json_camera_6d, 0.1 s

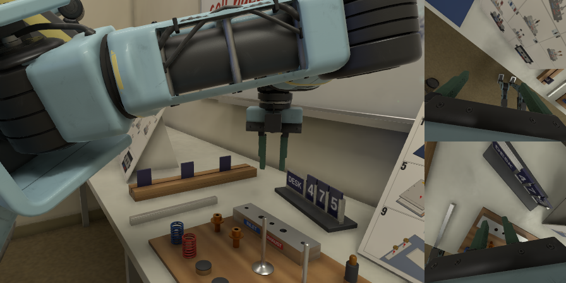R 129 48 662, 1 97 23, 97 5 -24, 30. L -421 -196 969, 0 97 23, 83 13 -55, 110. Base. Camera 322, 0 -97 -23
{"right": {"position": [0.129, 0.048, 0.662], "rotation": [0.250, -0.220, 0.943, 0.968, 0.051, -0.245], "gripper": 0.030}, "left": {"position": [-0.421, -0.196, 0.969], "rotation": [0.562, -0.190, 0.805, 0.827, 0.126, -0.547], "gripper": 0.110}, "base": [0.000, 0.000, 0.000]}

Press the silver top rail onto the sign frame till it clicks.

{"right": {"position": [0.071, 0.045, 0.674], "rotation": [0.477, -0.200, 0.856, 0.879, 0.103, -0.466], "gripper": 0.034}, "left": {"position": [-0.421, -0.195, 0.969], "rotation": [0.562, -0.189, 0.805, 0.827, 0.126, -0.547], "gripper": 0.110}, "base": [0.000, 0.000, 0.000]}
